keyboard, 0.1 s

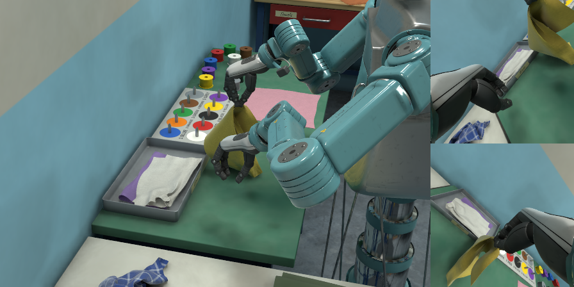R 69 701 1452, -11 99 6, -97 -12 23, 0, tips 14 37 124, 21 43 123, 4 48 125. L 57 791 1242, -10 99 5, 87 11 -48, 18, tips 15 -30 124, 21 -64 125, 4 -64 125. Base. Camera 917, 1 49 87, 100 -2 0

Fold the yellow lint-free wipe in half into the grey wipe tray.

R> d1 L> z3
